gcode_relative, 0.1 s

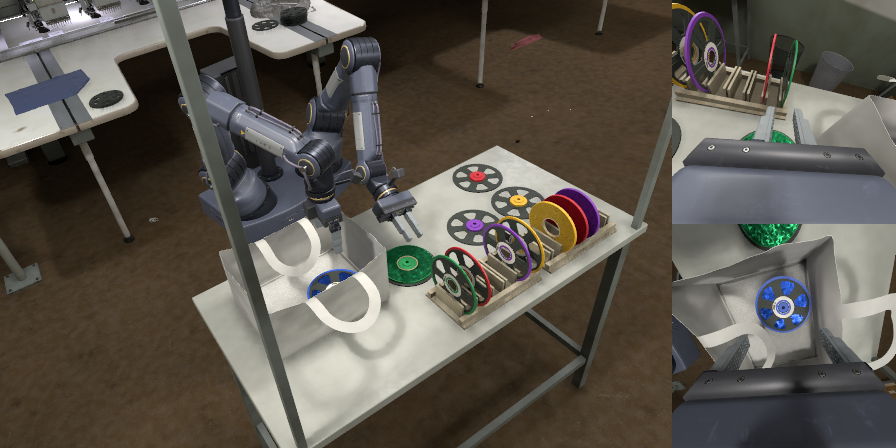R 501 -176 206, 0 0 -100, 95 -30 0, 103. L 585 37 115, 88 -21 -42, -15 -97 17, 26. Base. Camera 1311 -748 1051, -62 46 -63, 66 74 -11

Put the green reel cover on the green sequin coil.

T2 G91 G1 X10.9 Y-5.8 Z0.3 A2.7 B-1.5 C-0.1 S26.2
